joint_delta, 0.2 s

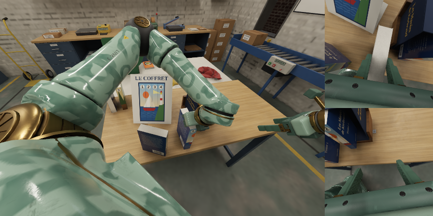R joints 88 36 -87 85 -104 65 -34, 582 -100 221, 27 50 -82, 88 -47 1, 80. L joints 111 22 -118 119 -138 110 115, 415 156 192, 30 41 -86, 81 -59 0, 34. Torso joints 404. Base. Head 41 46. Camera 106 52 582, 53 46 -71, 65 -76 0

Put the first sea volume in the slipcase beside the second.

L493500500499499497503518 B500500500
